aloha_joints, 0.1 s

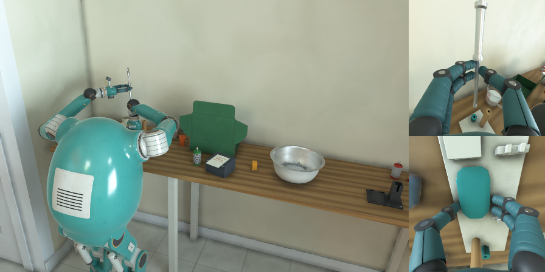R joints 99 12 -62 64 -107 95 161, 504 110 24, 0 2 -100, 1 100 2, 58, tips 0 -40 146, 12 35 146, -12 35 147. L joints 50 57 -4 114 -120 37 -70, 627 199 307, 82 -57 -2, -56 -81 16, 3, tips 0 11 145, 12 -9 146, -12 -9 146. Torso joints 433. Base. Camera -1167 -846 1027, 85 27 -45, 32 -95 3
[0.867, 1.003, -0.070, 1.985, -2.098, 0.638, -1.228, 0.02, 0.000, 0.011, 0.145, 0.012, -0.009, 0.146, -0.012, -0.009, 0.146, 1.723, 0.208, -1.077, 1.125, -1.860, 1.651, 2.807, 0.46, 0.000, -0.040, 0.146, 0.012, 0.035, 0.146, -0.012, 0.035, 0.147, 0.433, 0.000, 0.000, 0.000]

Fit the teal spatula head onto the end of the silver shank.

[0.868, 1.003, -0.069, 1.984, -2.097, 0.638, -1.228, 0.00, 0.000, -0.001, 0.140, 0.012, 0.000, 0.143, -0.012, 0.000, 0.143, 1.723, 0.204, -1.081, 1.118, -1.860, 1.654, 2.805, 0.33, 0.000, -0.035, 0.145, 0.012, 0.032, 0.146, -0.012, 0.031, 0.146, 0.433, 0.000, 0.000, 0.000]
